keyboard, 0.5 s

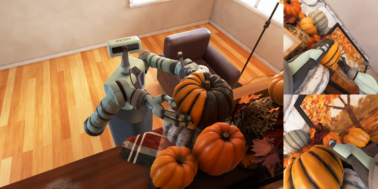R 106 403 308, 99 3 13, 13 -9 -99, 5, tips 45 75 60, 18 90 104, 4 94 106. L 112 459 460, -80 -20 -57, -60 39 70, 24, tips 47 -87 63, 22 -121 81, 3 -127 88. Camera 2209, -2 75 66, 100 3 0

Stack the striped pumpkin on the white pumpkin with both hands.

R> x5 L> x3 middle 1 -1 -1
